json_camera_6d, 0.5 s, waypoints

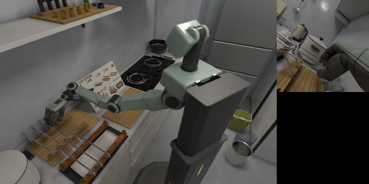R -549 204 1031, -25 96 16, -41 5 -91, 24, tips 20 35 149, 31 78 150, 8 78 150, -13 48 79. Base. Camera 1766, -1 -78 -63
{"arm": {"position": [-0.549, 0.204, 1.031], "rotation": [0.877, 0.290, -0.383, -0.412, 0.045, -0.910], "gripper": 0.024, "thumb": [0.020, 0.035, 0.149], "index": [0.031, 0.078, 0.150], "middle": [0.008, 0.078, 0.150], "ring": [-0.013, 0.048, 0.079]}, "base": [0.000, 0.000, 0.000]}

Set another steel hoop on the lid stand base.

{"arm": {"position": [-0.557, 0.211, 1.042], "rotation": [0.875, 0.298, -0.382, -0.413, 0.048, -0.909], "gripper": 0.025, "thumb": [0.019, 0.034, 0.149], "index": [0.030, 0.078, 0.150], "middle": [0.008, 0.078, 0.151], "ring": [-0.013, 0.048, 0.080]}, "base": [0.000, 0.000, 0.000]}
